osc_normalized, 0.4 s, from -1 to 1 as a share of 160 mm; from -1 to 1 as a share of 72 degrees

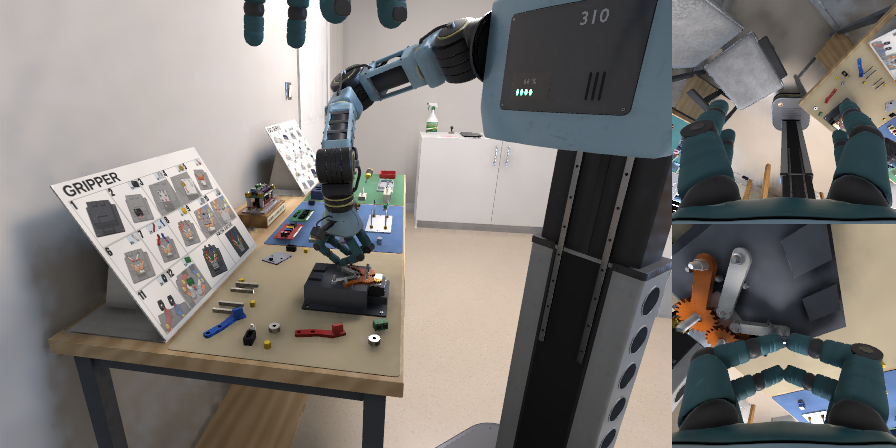R 302 -292 47, -15 -7 -99, 44 -90 0, 1, tips 19 -8 110, 19 9 109, -19 7 108, -19 -7 108. L 563 87 448, 0 0 -100, 0 -100 0, 112, tips 19 66 131, 19 -66 131, -19 -66 131, -19 66 131. Base. Camera 695 350 401, -47 -82 -33, -87 50 0

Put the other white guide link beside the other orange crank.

[0.000, 0.000, 0.000, 0.000, 0.000, 0.000, 0.73, 0.000, -0.049, -0.002, 0.000, 0.037, 0.000, 0.000, 0.043, 0.002, 0.000, -0.035, 0.001, 0.000, 0.000, 0.000, 0.000, 0.000, 0.000, -1.00, 0.000, 0.000, 0.000, 0.000, 0.000, 0.000, 0.000, 0.000, 0.000, 0.000, 0.000, 0.000, 0.000, 0.000, 0.000]
